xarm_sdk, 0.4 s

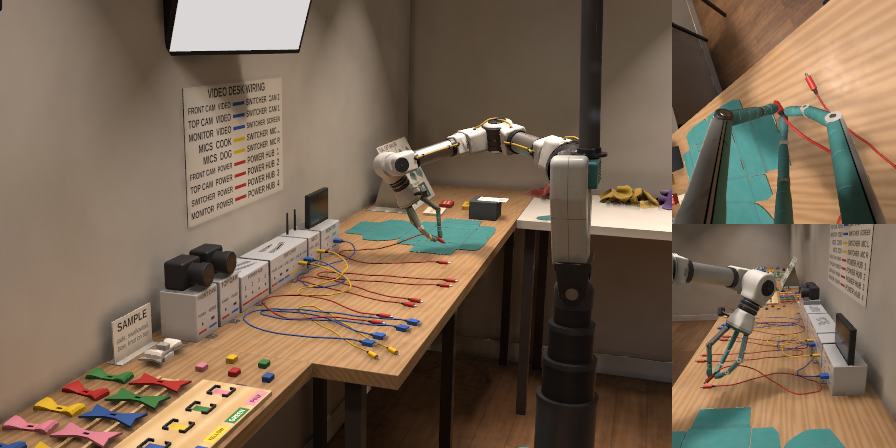R 478 -393 74, -47 -28 -84, 72 43 -55, 7, tips 0 -17 201, 6 3 200, -6 3 199. Base. Camera -154 2176 717, 35 -91 -22, -93 -36 0
arm.set_servo_cartesian([478.3, -393.0, 74.2, -146.7, -0.2, 120.8])
arm.set_gripper_position(36)
arm.move_thumb(0.0, -16.9, 201.1)
arm.move_index(6.1, 2.9, 199.6)
arm.move_middle(-6.0, 2.6, 198.7)
base.move(0.0, 0.0, 0.0)

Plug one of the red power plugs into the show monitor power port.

arm.set_servo_cartesian([551.4, -367.5, 96.3, -148.7, 0.0, 172.2])
arm.set_gripper_position(0)
arm.move_thumb(0.0, -13.2, 200.1)
arm.move_index(4.1, -1.4, 198.2)
arm.move_middle(-4.8, 0.3, 197.9)
base.move(-0.1, -0.1, 0.0)
